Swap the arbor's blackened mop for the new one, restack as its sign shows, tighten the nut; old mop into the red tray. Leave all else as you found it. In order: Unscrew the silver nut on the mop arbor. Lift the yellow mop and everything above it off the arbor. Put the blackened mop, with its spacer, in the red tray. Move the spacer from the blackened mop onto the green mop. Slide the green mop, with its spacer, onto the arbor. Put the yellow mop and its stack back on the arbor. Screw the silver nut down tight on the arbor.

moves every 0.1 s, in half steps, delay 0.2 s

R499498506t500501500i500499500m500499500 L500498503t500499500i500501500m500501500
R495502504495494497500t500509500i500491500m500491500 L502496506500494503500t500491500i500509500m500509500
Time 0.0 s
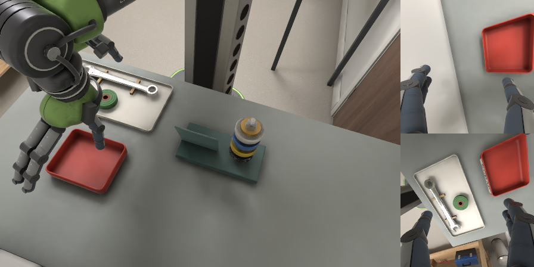C558 R448611357500600500441500419126t500425646i512574647m488574647e446533427 L448608305472588461552548571126t500575645i512426647m488426647e506545385

R489512499487484493500t500512500i500488500m500488500 L505496506501484504500t500488500i500512500m500512500
R482522494473468489500t500511500i500489500m500489500 L512494508502474506500t500489500i500511500m500511500
R477530490462452485500t500510499i500490499m500490499 L519494511502464506500t500489500i500511500m500511500
R480530488454440481500t500511500i500489500m500489500 L526492513502454509500t500489500i500511500m500511500
R486526489451432483500t500511500i500489500m500489500 L531492513503448510500t500489500i500511500m500511500
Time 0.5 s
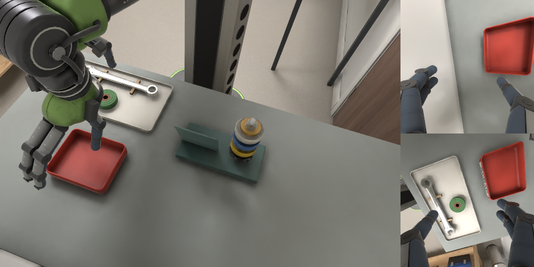C558 R447613356504600492449495414107t500437646i512561647m488561647e446535428 L449607306473587460544548575107t500563646i512439647m488439647e506546385

R495518491449426485500t500512500i500488500m500488500 L541492513504442512500t500489500i500511500m500511500
R505512493450424489500t500511500i500489500m500489500 L552490510507440512500t500489500i500511500m500511500
R513506494452422492500t500502500i500498500m500498500 L562490509509438511500t500489500i500511500m500511500
R522500498455420495500t500511499i500492499m500492499 L566488508510438512500t500489500i500511500m500511500
R527496501456420500500t500501500i500499500m500499500 L569490509512440511500t500489500i500512500m500512500
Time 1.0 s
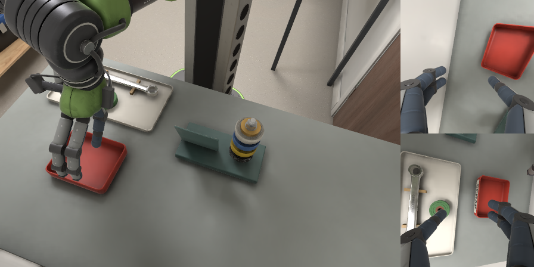C558 R445618353525591467490469406073t500454646i512544647m488544647e444544438 L456606307483587454511548587074t500546646i512455647m488455647e511551389

R532492505457418501500t500511499i500491500m500491500 L574490509512440511500t500488500i500512500m500512500
R538490508458418505500t500499500i500499500m500499500 L577488510513440510500t500488500i500512500m500512500
R539488510461418509500 L583488513513438510500t500497499i500503499m500503499
R543486512462418510500i500502500m500502500 L587486512515438509500t500489497i500509498m500509498
R543486515464418513500 L589486515516440510500t500497499i500502499m500502499
